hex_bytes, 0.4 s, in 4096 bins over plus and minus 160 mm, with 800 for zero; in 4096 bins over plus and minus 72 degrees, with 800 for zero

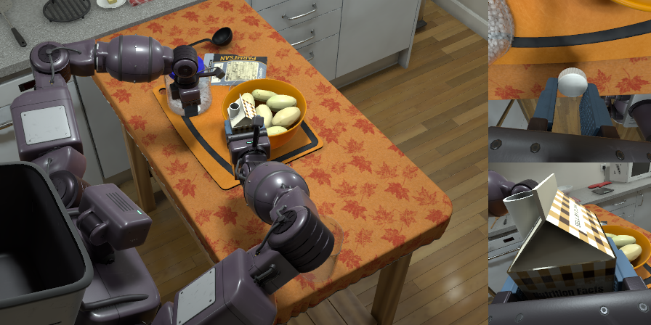R -36 1138 1153, -19 1 98, 98 0 19, 69. L -196 1284 1379, -1 100 0, 27 1 -96, 29. Camera 2329, -2 74 67, 100 3 0

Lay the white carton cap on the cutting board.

A29A3D4A679D7E979F5F680B7FFC1280180380BCC2
